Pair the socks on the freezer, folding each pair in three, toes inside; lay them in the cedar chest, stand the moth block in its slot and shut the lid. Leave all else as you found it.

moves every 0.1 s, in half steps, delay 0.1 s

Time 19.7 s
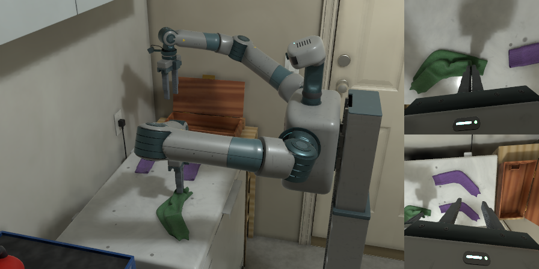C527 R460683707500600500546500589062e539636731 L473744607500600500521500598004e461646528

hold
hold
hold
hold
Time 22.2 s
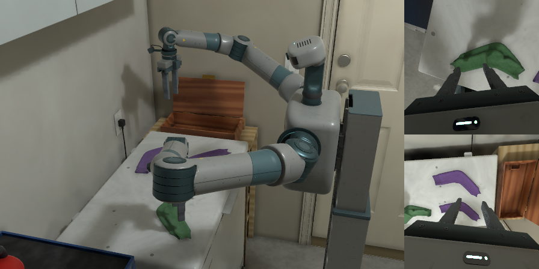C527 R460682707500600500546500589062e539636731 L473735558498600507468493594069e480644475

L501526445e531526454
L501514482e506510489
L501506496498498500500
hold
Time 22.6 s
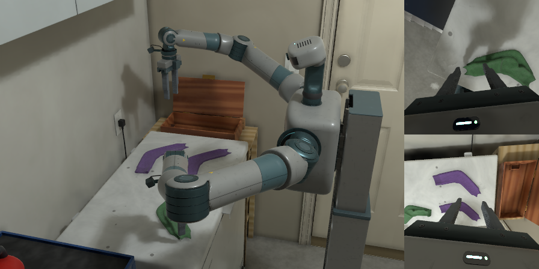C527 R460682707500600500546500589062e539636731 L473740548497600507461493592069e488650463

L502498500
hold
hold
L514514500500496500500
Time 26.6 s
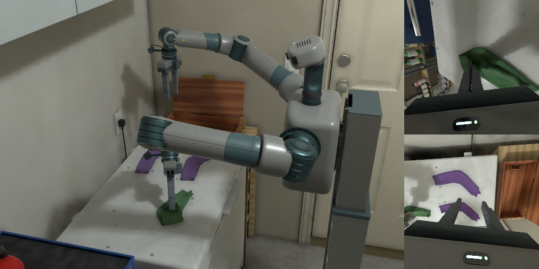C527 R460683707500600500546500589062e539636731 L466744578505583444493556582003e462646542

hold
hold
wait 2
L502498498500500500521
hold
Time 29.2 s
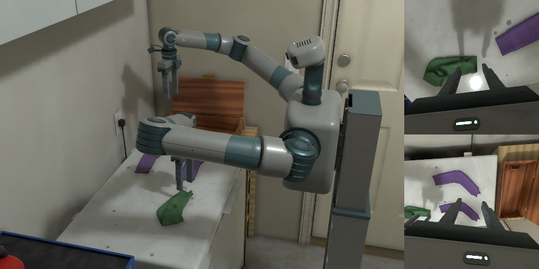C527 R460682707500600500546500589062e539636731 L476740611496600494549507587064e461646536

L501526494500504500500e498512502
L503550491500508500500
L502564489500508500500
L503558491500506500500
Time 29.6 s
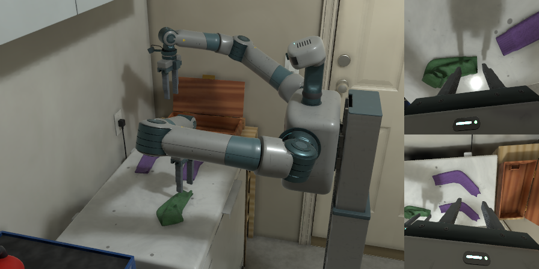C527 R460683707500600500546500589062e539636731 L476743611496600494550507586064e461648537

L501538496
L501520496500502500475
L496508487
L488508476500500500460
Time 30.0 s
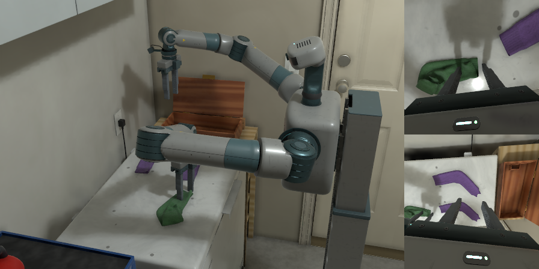C527 R460682707500600500546500589062e539636731 L476750610497600494553507585061e460652537

L482508466500500500490
L482508466500500500490
L487508472500500500490
L493508483500500500490
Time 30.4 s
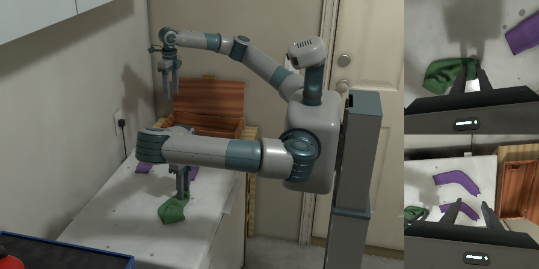C527 R460682707500600500546500589062e539636731 L474750607496600494553507585026e460652533

L499510492500500500493
L499508494500500500492
L501510496500500498495
hold
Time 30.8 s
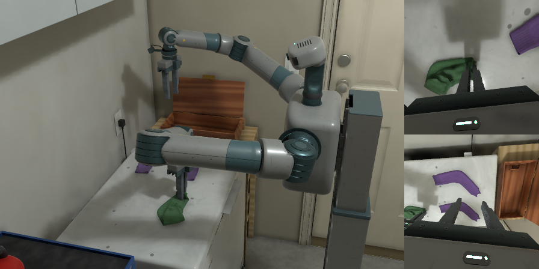C527 R460682707500600500546500589062e539636731 L473750605496600494553507585008e460652531

hold
hold
hold
L501504496504498499500
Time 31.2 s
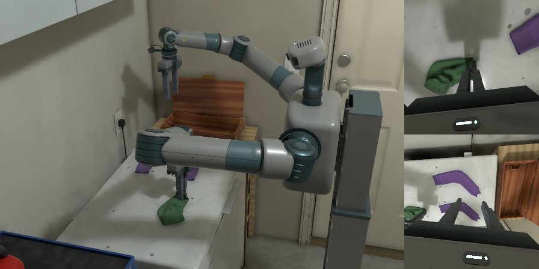C527 R460682707500600500546500589062e539636731 L473750605496600494553507585006e460652531

L500472486513488494500
L495438470526474486500e513486393
L490412449536466482500e526478338
L484406430540462483500
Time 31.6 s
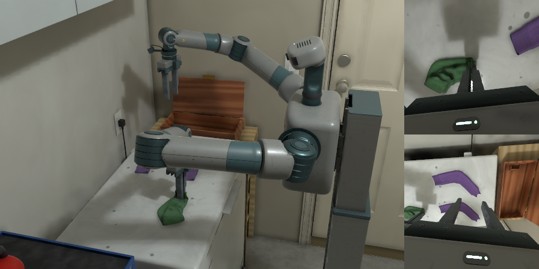C527 R460683707500600500546500589062e539636731 L473747604499600499548501588006e461652524

L482422412542462485500
L478442402542460485500
L475474395544458487500
L475502397547458490500
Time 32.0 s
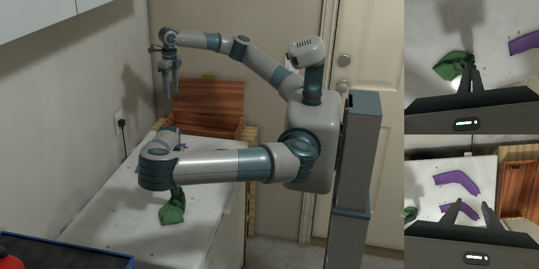C527 R460682707500600500546500589062e539636731 L469734591506597523528477593006e469651492

L479538408550456494500
L484562428550456498500
L490554453536466498500
L496532476
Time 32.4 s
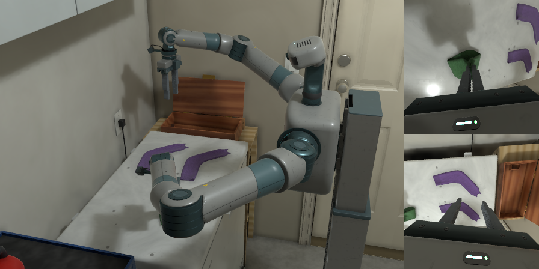C527 R460682707500600500546500589062e539636731 L465737576502587549504451587006e487663462

hold
hold
hold
hold
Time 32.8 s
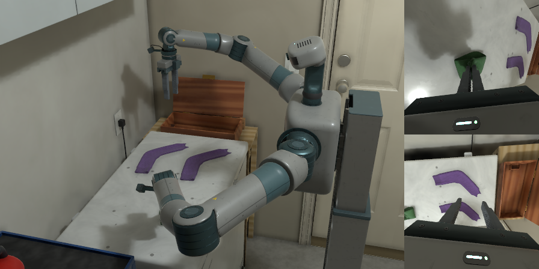C527 R460682707500600500546500589062e539636731 L464742573498583556496444583006e493668456

hold
hold
L504498501
hold
hold
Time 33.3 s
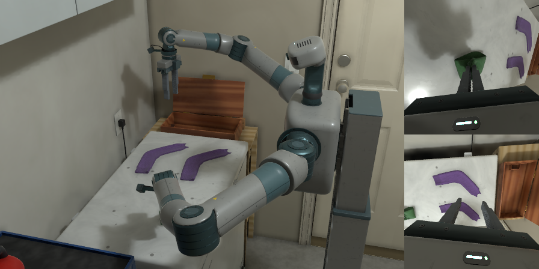C527 R460682707500600500546500589062e539636731 L465742573498583556496444583006e493668456

hold
L502498502500500500519
hold
hold
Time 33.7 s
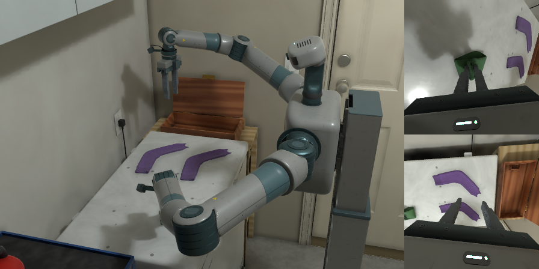C527 R460682707500600500546500589062e539636731 L465742573498583556496444583025e493668456

L502498500
hold
hold
hold
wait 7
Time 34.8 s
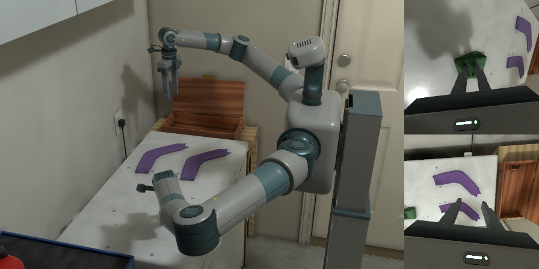C527 R460682707500600500546500589062e539636731 L465742573498583556496444583025e493668456

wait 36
L503496493500500502506
L504492463e526494473
Re495500497 L507482430496500501520e550488457
L507452418475500498500
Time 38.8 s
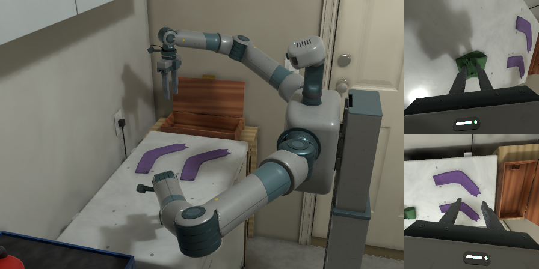C527 R459682707500600500546500589062e539636731 L465741570497583556497444583044e494667455

R499502492 L505422430455500497505
R476530463 L498406462443500497500
R450566429 L492406489441500497504
R431592400502502500500 L490410502443500497500e412408606
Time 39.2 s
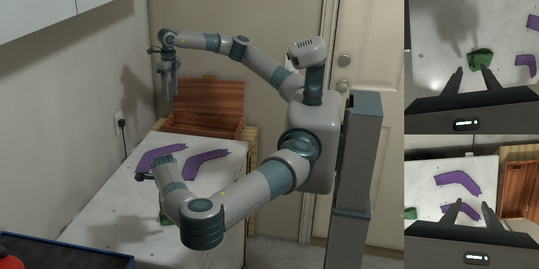C527 R458684704500600500546500589062e538636730 L465730560498593537496463593060e496661453

R422600383 L497412496447500497500e426402605
R423600377502502500500 L519414456453500498500e467418560
R425600376 L544420412461500498500
R425600378 L566436372474500500500
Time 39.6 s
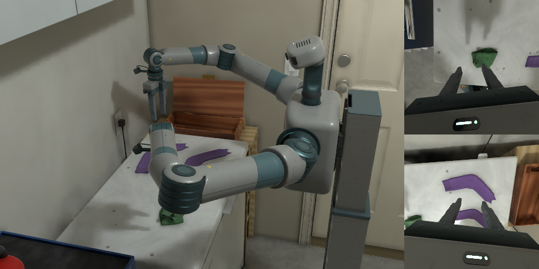C527 R446699688501600501547499588062e524642720 L464718559500599512495488599060e485646468

R423602377502500502500 L577454350486500500503
R426610382 L581468341494500499500
R432620394 L583476339
R449630423 L583478339
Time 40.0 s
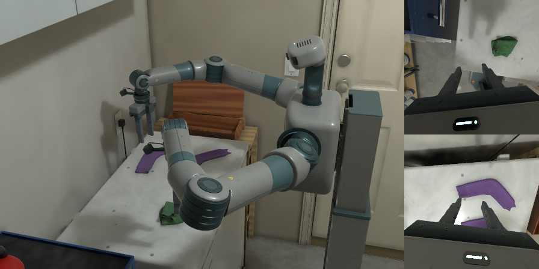C527 R433716668502600502547497588062e510651703 L475709536499600501495499600063e498646454

R468632453500500502500 L581478349
R484600478 L562484393
R495560493 L537490441
R500526500
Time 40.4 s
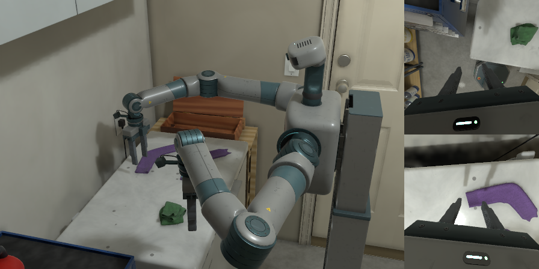C527 R426738657502600503547497588062e503663692 L488706511499600501496499600063e522659437

hold
hold
hold
hold
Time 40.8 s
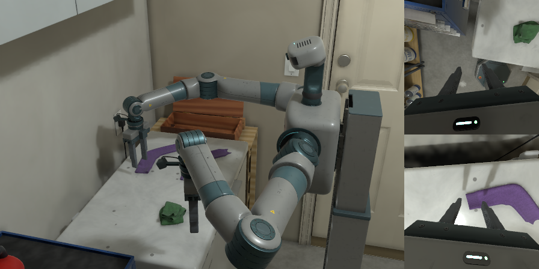C527 R426740658501600503547497588062e502665692 L488706509500600500495500600063e525661435

hold
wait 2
R503498506
R503498508 L501498504
hold
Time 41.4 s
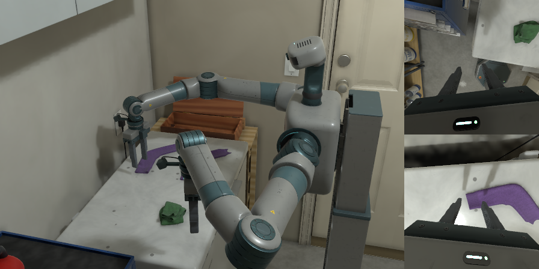C527 R426740658501600503547497588062e502665692 L489706509500600500495500600063e525661435

hold
hold
hold
R504524499
R504550497
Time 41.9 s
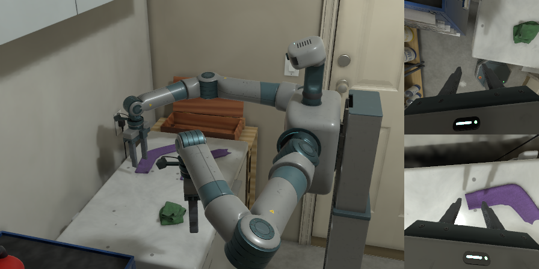C527 R426740658501600503547497588062e503665692 L488706509500600500495500600063e524661436

R504564497
R502558500
R502538502
R503518504500500500476
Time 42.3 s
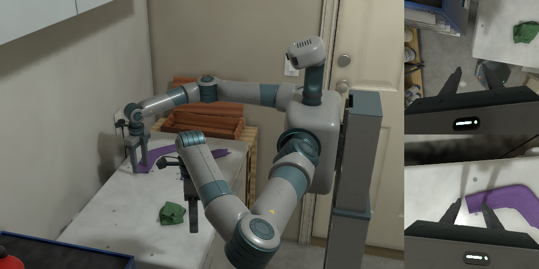C527 R426749658501600503547497588062e502670692 L488706509500600500495500600063e524661436

R508506511
R513504520500500500460
R519506529 L502498502
R519506531500500500493
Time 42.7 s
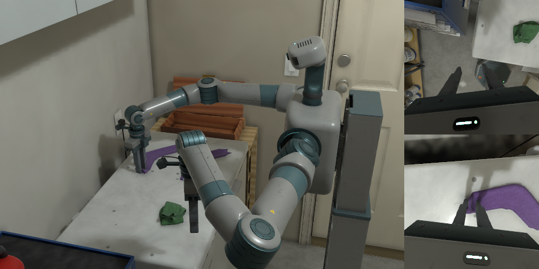C527 R426750659501600503547497588024e503671692 L488706509500600500495500600063e524661436

R516506526500500500493e509500519
Re503498508
hold
hold
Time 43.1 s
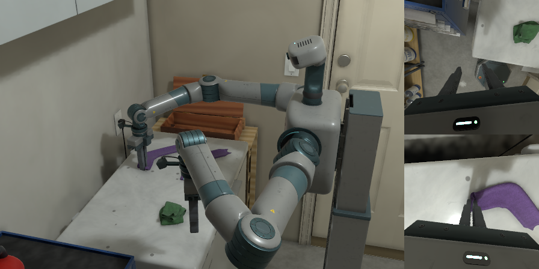C527 R429750663501600503547497588006e505670696 L488706509500600500495500600063e524660436

hold
hold
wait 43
R505500507
R516462524498500500500
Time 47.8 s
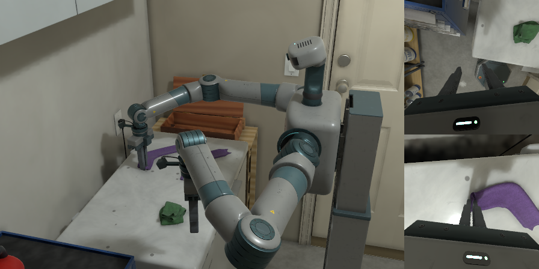C527 R429750663501600503547497588006e505669697 L488706509500600500495500600063e524661436

R526416546
R534374561496500501495
R540354569
R542352570498500500500
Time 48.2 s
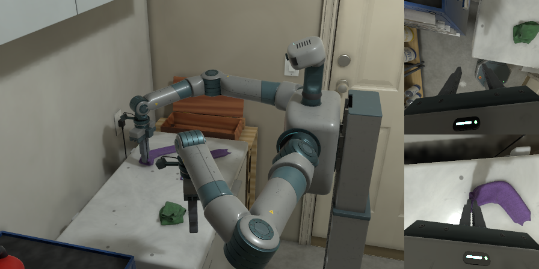C527 R431741669500600502547498588005e508664703 L488706509500600500495500600063e524661436

R540354571498500500500
R541358574498500500500
R543360578
R546362582
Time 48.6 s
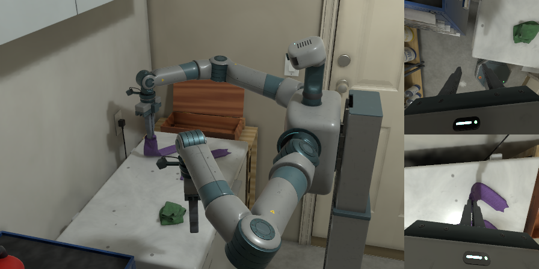C527 R438717680500600501547499588003e516651713 L488706509500600500495500600063e524661436

R548364585e552432536
R549364587
R553368589
R562374585
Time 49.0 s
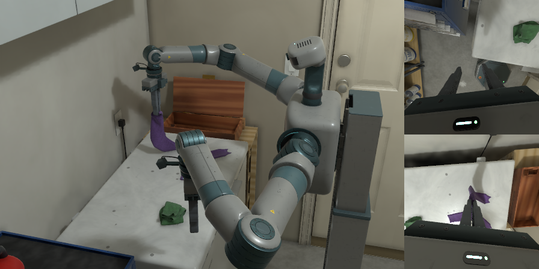C527 R445695693500600500547500588003e525640720 L488706509500600500495500600063e524661436

R580384578e569442537
R601410563e587444549
R622440543e603462562
R638468524e609484569
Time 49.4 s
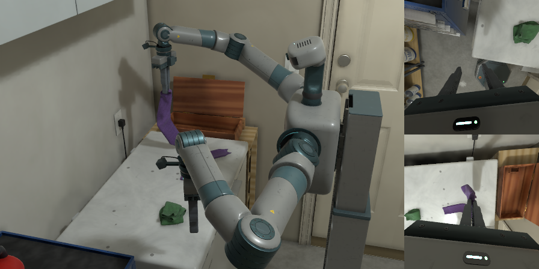C527 R456676706499600500547500588003e537631727 L488706509500600500495500600063e524661436

R646486513e611502569
R647496506e610512565
R648500502e609516559
R648500500e608520553
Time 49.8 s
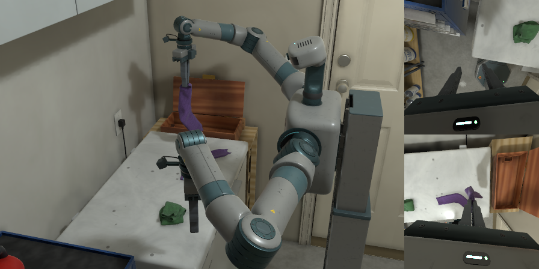C527 R479672709499600501547500588003e555629738 L489706509500600500495500600063e524661436

R648500500e607522547
R648500502498502498500e608526543
R640500501
R606500501
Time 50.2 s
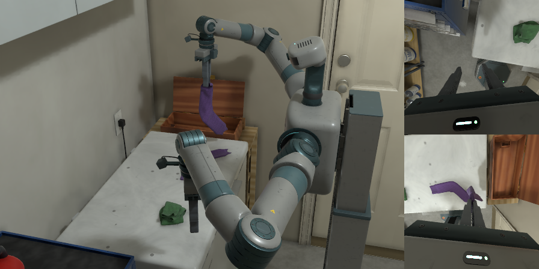C527 R502672709499600501547500588003e574632747 L488706509500600500495500600063e524661436

R565500500
hold
R510500498
hold
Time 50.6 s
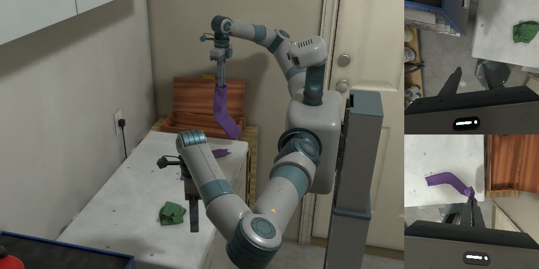C527 R516672709499600500548500588003e584635750 L489705510500600500495500600063e524661436

hold
hold
hold
hold
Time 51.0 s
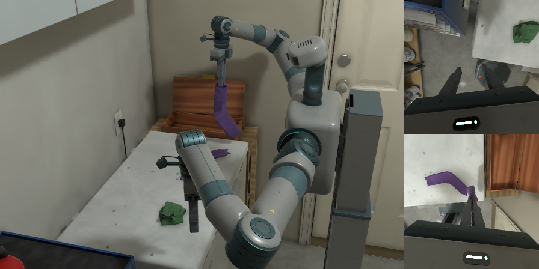C527 R516672709500600500548500588003e584635750 L488706509500600500495500600063e524661436

R502498498
hold
hold
hold
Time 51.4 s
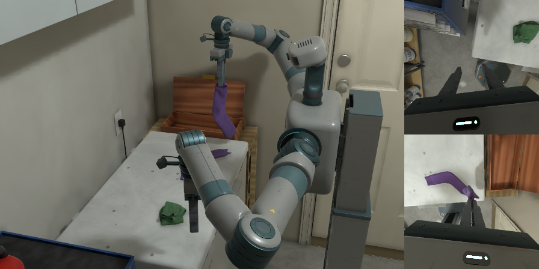C527 R516672709500600500548500588003e584635750 L488706509500600500495500600063e524661436

hold
hold
R502500500
hold
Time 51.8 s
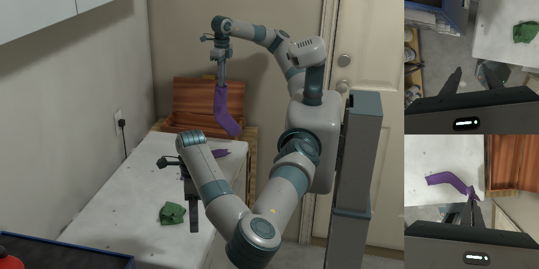C527 R516672709500600500548500588003e584635750 L488706509500600500495500600063e524661436

hold
hold
hold
hold
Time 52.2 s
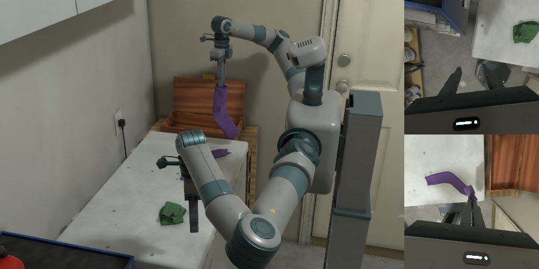C527 R516672709500600500548500588003e584635750 L488706509500600500495500600063e524661436

hold
R499502496
R487522472
R471548446
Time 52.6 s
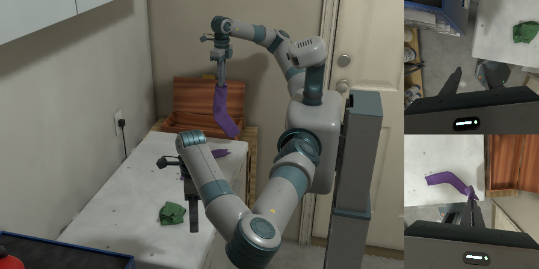C527 R516672709500600500548500588003e584635750 L488706509500600500495500600063e524661436

R458568426e439496486
R450578419e430500483
R449582421e428504481
R446586430e426510480
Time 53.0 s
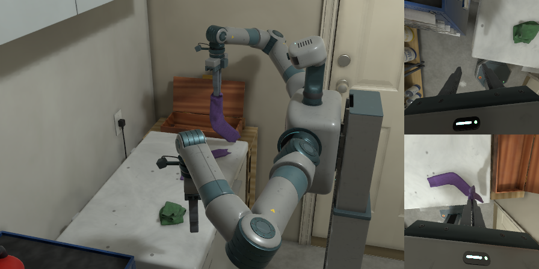C527 R510681699500600501548499588003e575635748 L488706509500600500495500600063e524661436

R445590436
R441592439
R441594439
R443592438
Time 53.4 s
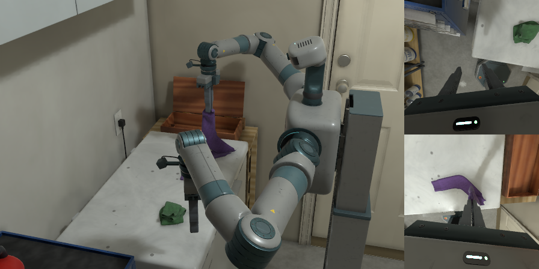C527 R500696688500600501548499588003e563637745 L488706509500600500495500600063e524661436

R447592434e418528467
R452590429
R459588422
R466586418
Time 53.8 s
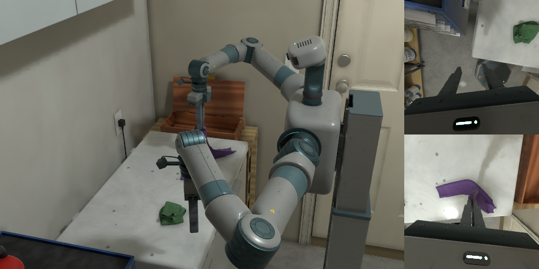C527 R491711678500600501548499588003e549641739 L488706509500600500495500600063e524661436

R470586416
R470586416e418536444
R470590418
R473592419
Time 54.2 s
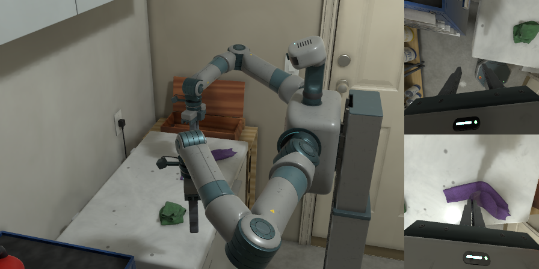C527 R485726664500600501548499588003e535647731 L488706509500600500495500600063e524661436

R475594421
R476590427
R484566450
hold
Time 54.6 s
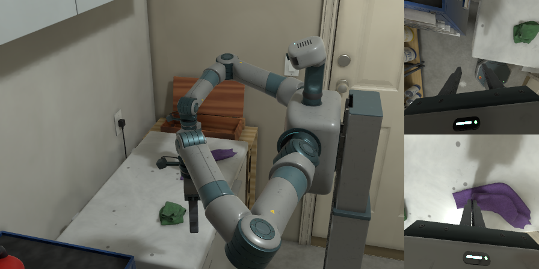C527 R480741651500600501548499588003e523655722 L488706509500600500495500600063e524661436

R498510490
hold
hold
hold
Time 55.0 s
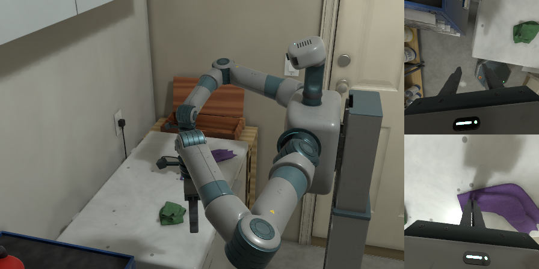C527 R479746648500600500548500588003e520658719 L488706509500600500495500600063e524661436

hold
R502498502
R502498502500500500520
hold
hold
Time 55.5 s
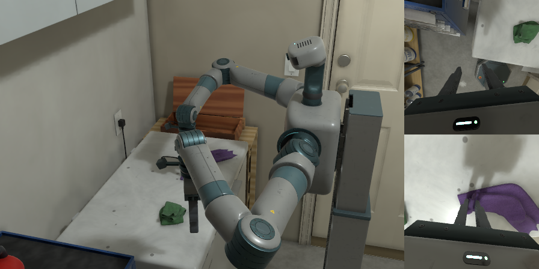C527 R479746648500600500548500588024e520658719 L488706509500600500495500600063e524661436

hold
R496498490500500500505
R482494462
R472478442498500500520
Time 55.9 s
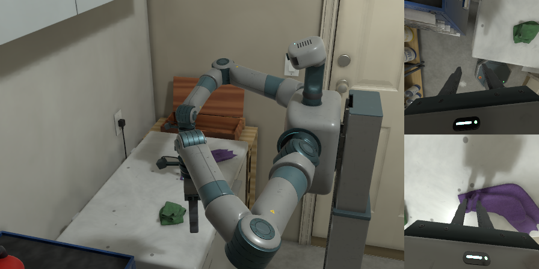C527 R478746647500600500548500588028e520658719 L488706509500600500495500600063e524661436

R474450441498502500500e465470449
R494434473498508502505
R533442529498518502500
R570462582498528502503
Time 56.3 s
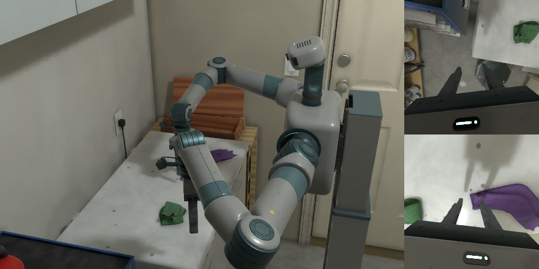C527 R474740639500600500549500587054e515654712 L488706509500600500495500600063e524661436

R592480617496534503500
R600490628496536503503e621498618
R602494627496536501500e632504614
R602496627496536501503e643506606
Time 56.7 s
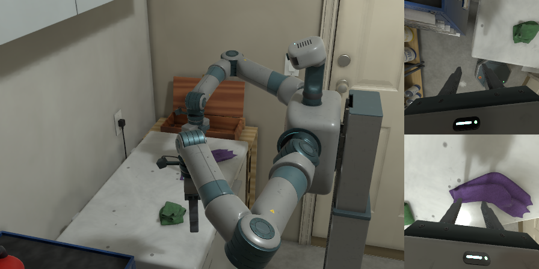C527 R488735657497600498565503576060e529652728 L488705510500600500496500600063e524661436

R602496627498538500500e654508601
R602494629498538502504e667512592
R604494629498538502500e675522581
R600502628498536502500e679528568
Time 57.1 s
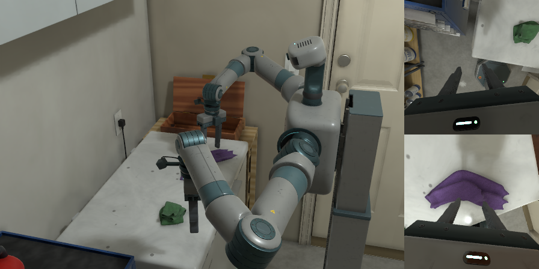C527 R503734675496600497578505563067e554653745 L488706509500600501495499600063e524661435

R592522617498532502500e668536552
R577536597498526500500
R550534561500518500500
R525524530502508500503
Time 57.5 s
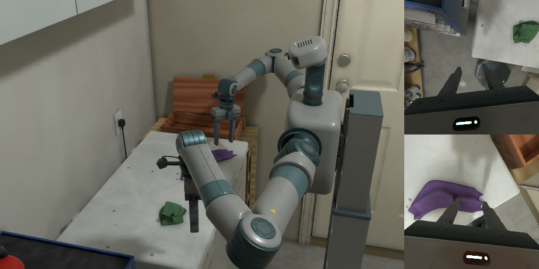C527 R519738696493600496589508546067e583658754 L489705510500600500495500600063e524661436

R508510509502504500500
hold
hold
hold
